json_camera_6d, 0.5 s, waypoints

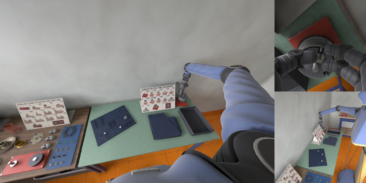R 546 25 1155, 5 76 65, 52 -57 63, 8, tips 0 -16 159, 15 16 165, -15 14 161. Base. Camera 1734, 0 -72 -69
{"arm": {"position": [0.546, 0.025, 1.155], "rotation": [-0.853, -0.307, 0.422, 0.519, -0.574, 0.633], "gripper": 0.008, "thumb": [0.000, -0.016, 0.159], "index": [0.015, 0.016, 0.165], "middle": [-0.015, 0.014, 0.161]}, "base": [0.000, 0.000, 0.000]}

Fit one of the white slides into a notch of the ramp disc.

{"arm": {"position": [0.545, 0.028, 1.160], "rotation": [-0.856, -0.255, 0.449, 0.505, -0.597, 0.624], "gripper": 0.000, "thumb": [0.000, -0.013, 0.157], "index": [0.015, 0.016, 0.165], "middle": [-0.015, 0.010, 0.160]}, "base": [0.000, 0.000, 0.000]}
